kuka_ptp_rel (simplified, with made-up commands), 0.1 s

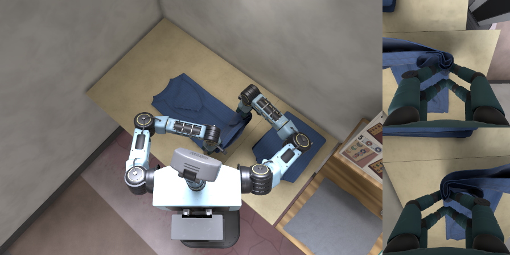R joints 50 46 -55 99 64 -94 -94, 487 -226 191, 4 4 -100, -72 69 0, 1, tips 18 -8 127, 19 10 127, -19 5 127, -19 -5 127. L joints 72 8 -95 111 69 -92 60, 293 -50 190, 4 4 -100, -72 69 0, 1, tips 19 6 127, 19 -11 127, -19 -5 127, -19 5 127. Torso joints 801. Base. Camera -129 -91 1700, 33 9 -94, 1 -100 -9

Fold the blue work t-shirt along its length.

R: PTP_REL {A1 -0.01, A2 0.02, A3 0.01, A4 -0.04, A5 0.02, A6 0.03, A7 -0.06}
R: GRIP(0.0)
L: PTP_REL {A1 0.00, A2 -0.07, A3 0.00, A4 -0.08, A5 0.01, A6 -0.01, A7 -0.02}
L: GRIP(0.0)
SET_base({forward 15.6, left 19.2, turn_left 0.00})
